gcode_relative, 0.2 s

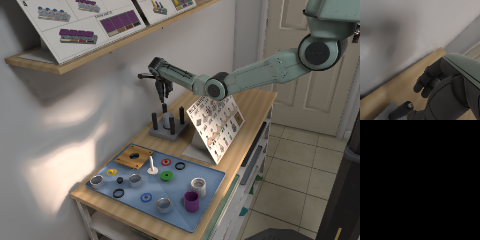R 843 -112 177, 0 0 -100, 44 -90 0, 36, tips 19 28 149, 30 84 150, 8 84 150, -13 49 79. Base. Camera -70 902 877, 53 -66 -53, -80 -59 -6

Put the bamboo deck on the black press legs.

G91 G1 X-0.1 Y0.0 Z0.4 A0.0 B0.0 C0.0 S36.0
